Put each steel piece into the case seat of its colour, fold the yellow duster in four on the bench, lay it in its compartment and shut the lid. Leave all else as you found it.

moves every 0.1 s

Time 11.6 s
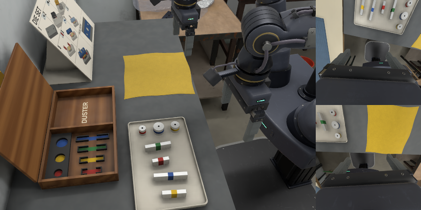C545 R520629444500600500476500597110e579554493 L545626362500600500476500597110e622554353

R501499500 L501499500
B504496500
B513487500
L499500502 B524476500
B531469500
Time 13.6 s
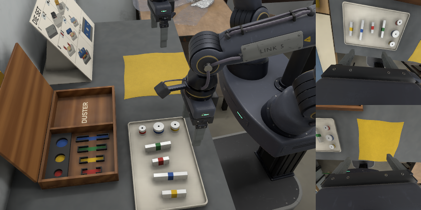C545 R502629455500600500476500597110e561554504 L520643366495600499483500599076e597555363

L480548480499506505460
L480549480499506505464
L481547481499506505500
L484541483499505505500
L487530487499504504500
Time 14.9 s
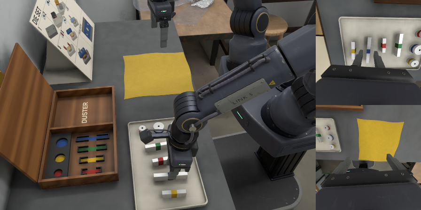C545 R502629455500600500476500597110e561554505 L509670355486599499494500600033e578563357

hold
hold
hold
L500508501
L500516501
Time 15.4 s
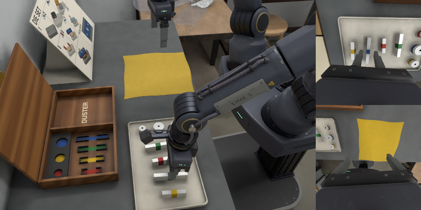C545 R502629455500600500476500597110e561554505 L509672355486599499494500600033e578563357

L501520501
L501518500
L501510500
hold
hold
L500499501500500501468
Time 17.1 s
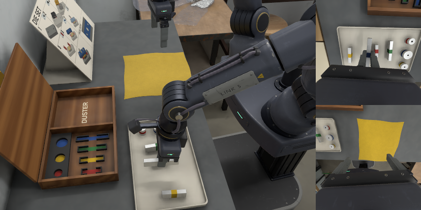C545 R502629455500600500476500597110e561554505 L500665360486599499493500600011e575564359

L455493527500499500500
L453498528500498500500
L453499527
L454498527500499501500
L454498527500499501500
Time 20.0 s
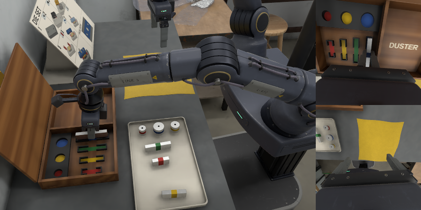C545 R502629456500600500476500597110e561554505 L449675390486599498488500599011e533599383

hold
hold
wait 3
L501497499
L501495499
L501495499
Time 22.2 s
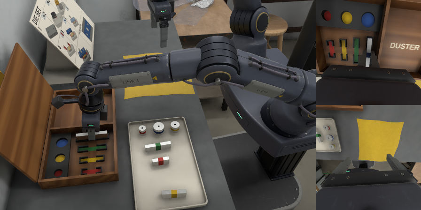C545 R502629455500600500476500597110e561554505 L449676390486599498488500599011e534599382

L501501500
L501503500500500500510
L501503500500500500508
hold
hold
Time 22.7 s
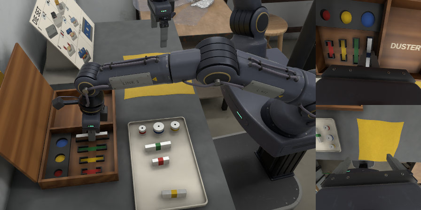C545 R502629455500600500476500597110e561554505 L449677390486599498488500599011e533599382

hold
hold
L501497500
L503483499
L508470495500501500513
L521471485
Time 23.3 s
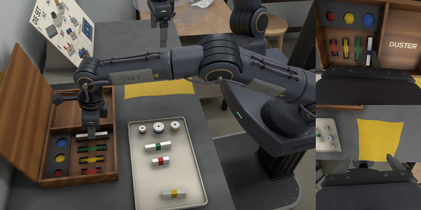C545 R502629456500600500476500597110e561554505 L450671389486599498488500599019e535596382

L535482474500501500500
L544490466500501500500
L547495465500502500500
L546498466
L546499465500501499500
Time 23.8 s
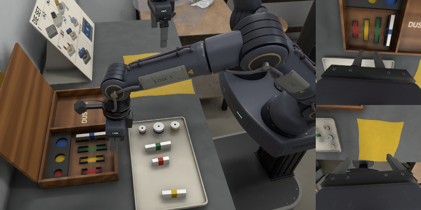C545 R502629455500600500476500597110e561554505 L471666373485599499491500600032e552577369

L546498465500501499500
L546498466500502500500
L546498466
L546499465500501499500
L545502466500501499500
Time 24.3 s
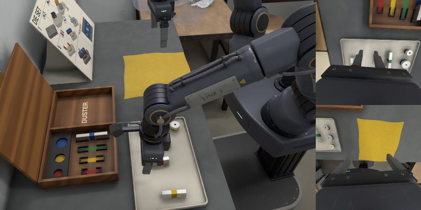C545 R502629455500600500476500597110e561554505 L494665354486599499493500600032e570567358

L544506467
L537510473500501500500
L528512479
L516508489
hold
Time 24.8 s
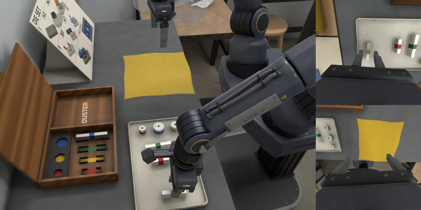C545 R502629455500600500476500597110e561554505 L510670342486599499495500600032e580564353

hold
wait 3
L500500501
hold
hold
hold
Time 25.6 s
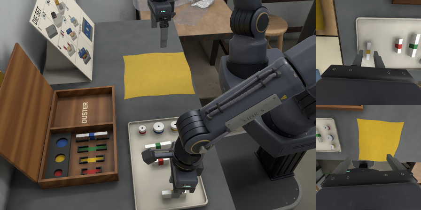C545 R502629455500600500476500597110e561554505 L510670342486599499494500600032e580565353

L501507501
L501515501
L501519501
L501516501
L501509501
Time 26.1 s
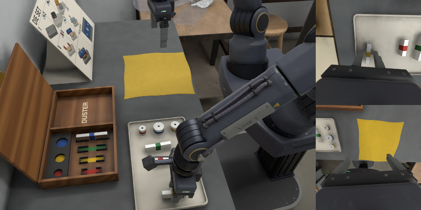C545 R502629455500600500476500597110e561554505 L510677342486599499494500600032e576567352

L501503500500500500500
hold
L500499501500500500468
L500499501
hold
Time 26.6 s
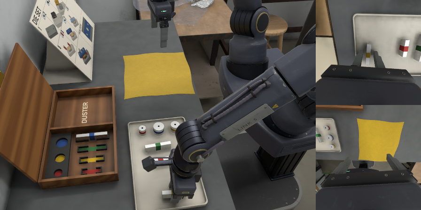C545 R502629455500600500476500597110e561554505 L510678342486599499494500600032e576567352

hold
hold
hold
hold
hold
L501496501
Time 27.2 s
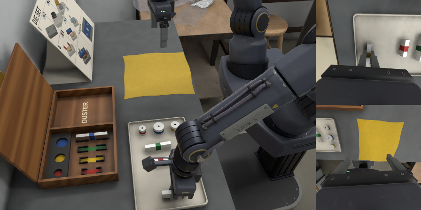C545 R502629455500600500476500597110e561554505 L510678342486599499494500600011e576567352

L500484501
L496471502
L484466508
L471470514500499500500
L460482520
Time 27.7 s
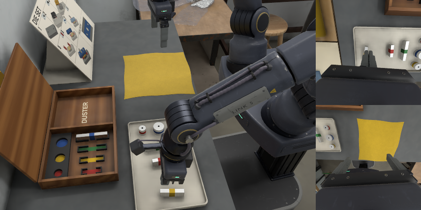C545 R502629455500600500476500597110e561554505 L502665346486599499494500600000e577565355

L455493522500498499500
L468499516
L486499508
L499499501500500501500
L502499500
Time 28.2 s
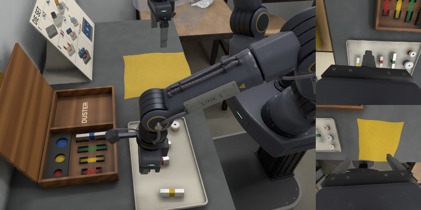C545 R502629455500600500476500597110e561554505 L491664351487599499492500600000e568569358

hold
L502500500500500500532
L511503496500501500500
L522506490500503500500
L532509485500505501500
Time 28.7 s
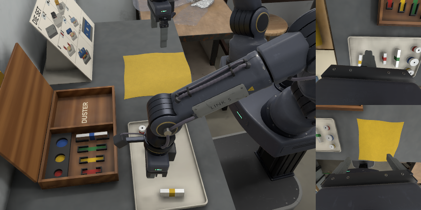C545 R502629455500600500476500597110e561554505 L497666348487599499495500600006e570568357

L537510484500505501500
L534509486500504500500
L525507490500503500500
L514504495
hold
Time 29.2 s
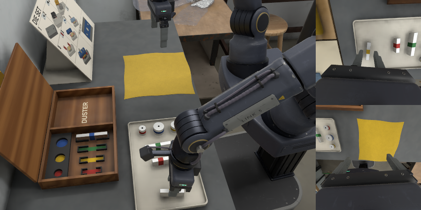C545 R502629455500600500476500597110e561554505 L509670343486599500501500600032e579565353

hold
hold
L500507500
L501515500
L501519500
L501516500
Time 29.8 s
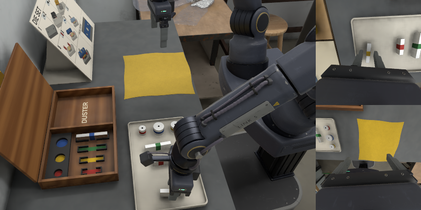C545 R502629455500600500476500597110e561554505 L509676343486599500501500600032e577567352

L501510500499501500500
hold
L500499501500500500500
L500499501500500500468
L501499500500500500500
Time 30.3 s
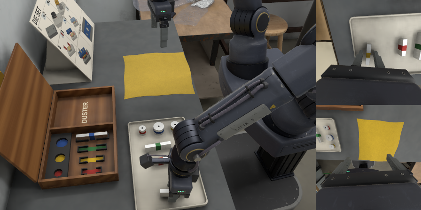C545 R502629455500600500476500597110e561554505 L509678343486599500501500600032e575568352

L501499500
hold
hold
hold
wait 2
L501497500
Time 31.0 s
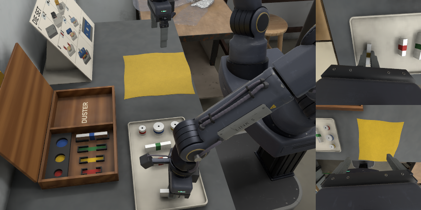C545 R502629455500600500476500597110e561554505 L509678343486599500501500600011e575568352

L500485501
L496472502
L485465508500499500500
L472469514500498500500
L461480519500497500500
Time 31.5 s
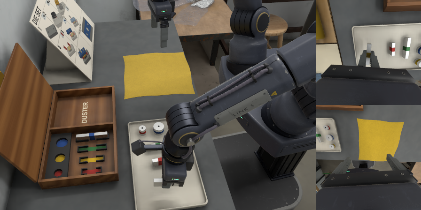C545 R502629455500600500476500597110e561554505 L503666345486599500500500600011e576565355

L457493521500497500500
L454499523500497500500
L453499523500497500500
L454498522500497501500
L454498522500497501500
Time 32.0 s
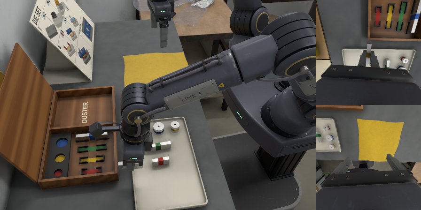C545 R502629455500600500476500597110e561554505 L479664357487599499494500600011e559574361

L454499523500497501500
L455500522500497501500
L455505521500497501500
L458511520
L472519513499499501500
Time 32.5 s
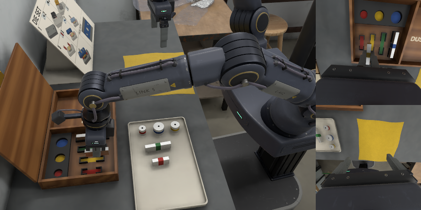C545 R502629455500600500476500597110e561554505 L456667368487599499489500599011e540591371

L485521507
L495515502
L499505500
L501499500
hold
hold
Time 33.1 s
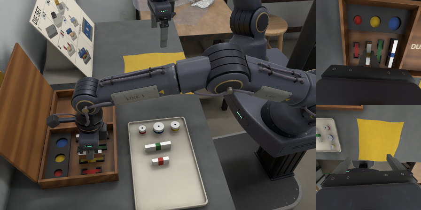C545 R502629455500600500476500597110e561554505 L451673370486599498489500599011e536597373

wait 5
L502499499
L502500499
L501502499
L501504500
L501505500
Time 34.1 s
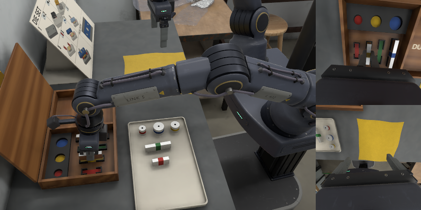C545 R502629455500600500476500597110e561554505 L452674370486599498489500599011e536597373

L501505500
L501503500
L501501500
hold
hold
L501500501
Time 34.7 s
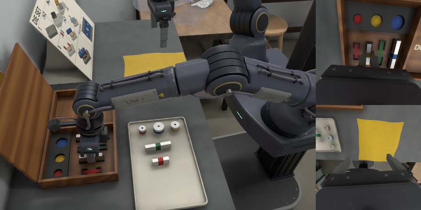C545 R502629455500600500476500597110e561554505 L452676370486599498489500599011e536598373

L501502501500500500510
L501502500500500500508
hold
hold
hold
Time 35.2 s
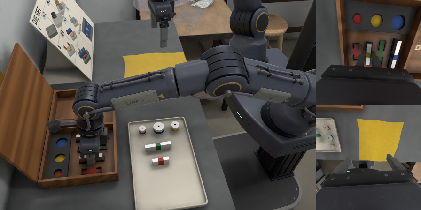C545 R502629455500600500476500597110e561554505 L452677370486599498489500599019e536598373

hold
L502497501
L504484500
L508472500500500500513
L523471499500499500500
L540480499501497500500
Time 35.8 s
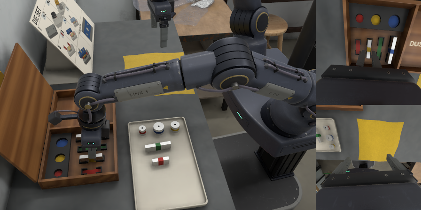C545 R502629455500600500476500597110e561554505 L455669370486599498488500599020e540591372

L551487497501497500500
L554494498500497500500
L555497498500497499500
L555498498500497499500
L555501498500497499500
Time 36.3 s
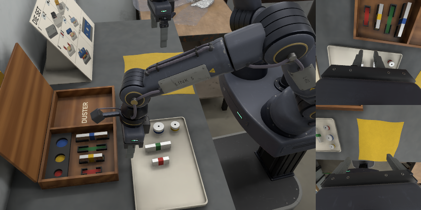C545 R502629455500600500476500597110e561554505 L482665368486599498483500598032e560570367

L553506498500497499500
L545510499
L532511499
L517508499
hold
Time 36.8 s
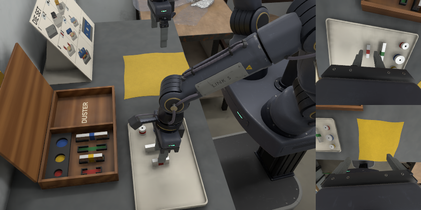C545 R502629455500600500476500597110e561554505 L502670367487599497480500598032e571563365

hold
L501499501
L501501501
L501508501
L501516500
L501519500
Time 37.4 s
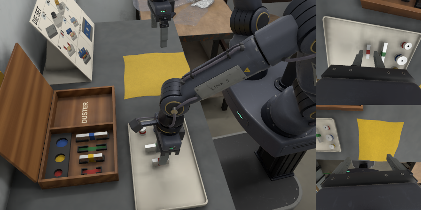C545 R502629455500600500476500597110e561554505 L502673367487599497480500598032e569564365

L501516500500500501500
L501510501
hold
hold
L500499500500500500468
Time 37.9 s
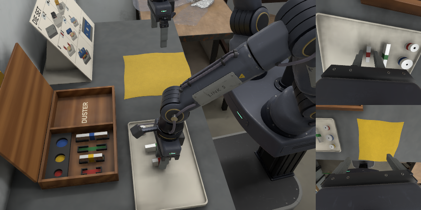C545 R502629455500600500476500597110e561554505 L502678367486599497480500598032e567566365

hold
L501499500
hold
hold
hold
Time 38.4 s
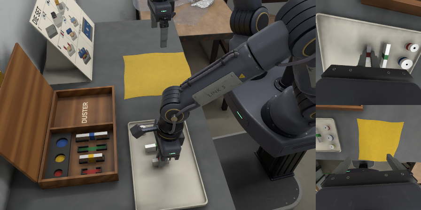C545 R502629455500600500476500597110e561554505 L502678367487599497480500598012e567566365

hold
hold
L500497500
L499483500
L494468499
L479465497500501500500
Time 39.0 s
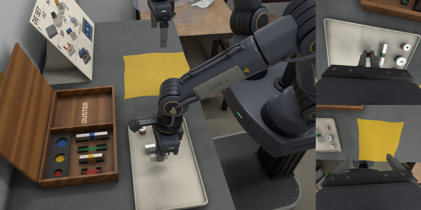C545 R502629455500600500476500597110e561554505 L500669367486599497480500598011e570564365

L462472495500502500500
L450484492500503500500
L444493491500503500500
L444499491500503501500
L443500491500503501500
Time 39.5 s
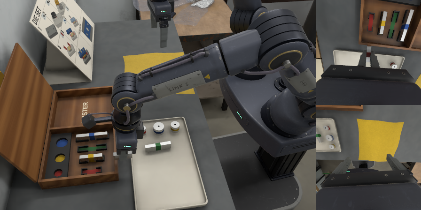C545 R502629455500600500476500597110e561554505 L473664363487599498485500599011e556574366

L444503492500503501500
L448508492499503501500
L461517494
L477523496
L491518498
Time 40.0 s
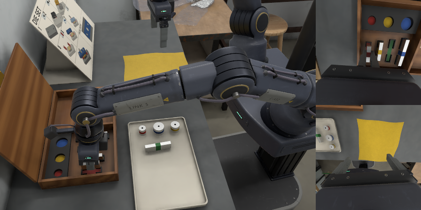C545 R502629455500600500476500597110e561554505 L453672360487599498489500599011e538596368

L498506499
hold
hold
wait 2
L501499500
L502501500
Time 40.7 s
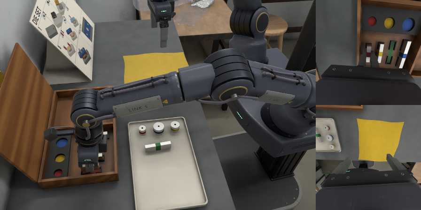C545 R502629455500600500476500597110e561554505 L453673360486599498489500599011e537597368

L502503500
L501504500
L501504500
L501504500
hold
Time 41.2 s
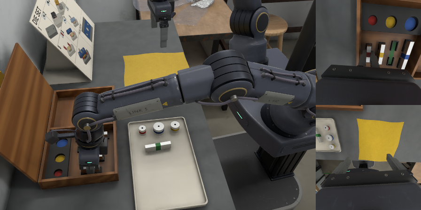C545 R502629455500600500476500597110e561554505 L453676360486599498489500599011e537598368

hold
L501499500
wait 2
L501501501
L501502501500500500510
L501502501500500500508
L501500500
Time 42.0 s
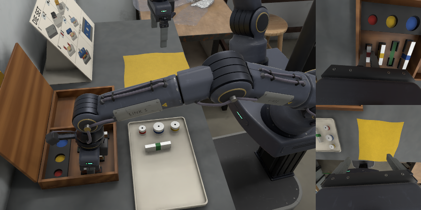C545 R502629455500600500476500597110e561554505 L453677360486599498489500599011e537599368

hold
hold
hold
L501497500
L503484501
L508471503500500500513
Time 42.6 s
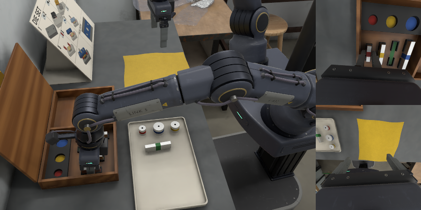C545 R502629455500600500476500597110e561554505 L453675360486599498489500599019e537597368

L522470510500499500500
L538481517500498500500
L548489521500497500500e535455497
L552494522500497500500
L552497523501497500500
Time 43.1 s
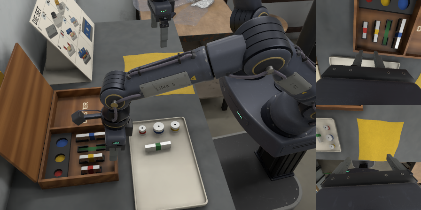C545 R502629455500600500476500597110e561554505 L471665368486599498485500599032e552577368

L551498523501497499500
L551502523500497499500
L549506522500498499500
L542510518
L530511513
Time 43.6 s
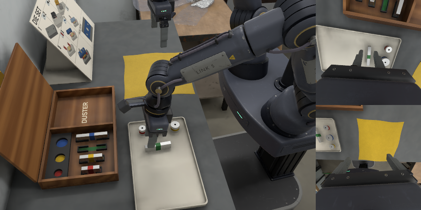C545 R502629455500600500476500597110e561554505 L496667379486599497481500598032e567564370

L517508508
L507503503
hold
hold
L501508500
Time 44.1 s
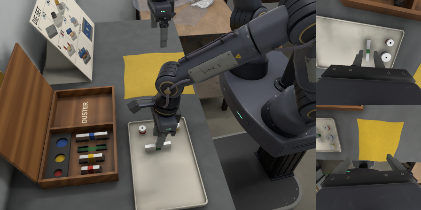C545 R502629455500600500476500597110e561554504 L500670380487599498481500598032e569563370

L501516500
L501520499
L500517499
L501510500
hold
